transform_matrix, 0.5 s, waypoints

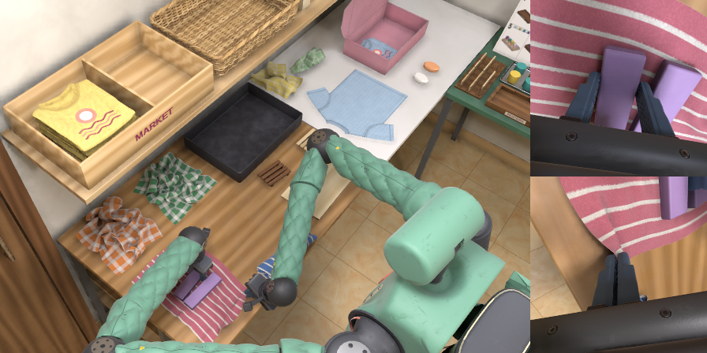R 500 124 835, 57 4 -82, 82 5 58, 2. L 678 188 820, 0 0 -100, -99 -12 0, 42. Base. Camera -25 700 2474, 39 -46 -80, -73 -68 4
right matrix: -0.065 0.816 0.574 0.500 0.998 0.052 0.039 0.124 0.002 0.575 -0.818 0.835; gripper: 0.002
left matrix: 0.123 -0.992 -0.001 0.678 -0.992 -0.123 -0.005 0.188 0.005 0.001 -1.000 0.820; gripper: 0.042
base: 0.000 0.000 0.000

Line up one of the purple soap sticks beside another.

right matrix: -0.065 0.817 0.573 0.500 0.998 0.053 0.039 0.124 0.002 0.574 -0.819 0.835; gripper: 0.000
left matrix: 0.123 -0.992 -0.001 0.677 -0.992 -0.123 0.003 0.188 -0.003 0.001 -1.000 0.819; gripper: 0.030
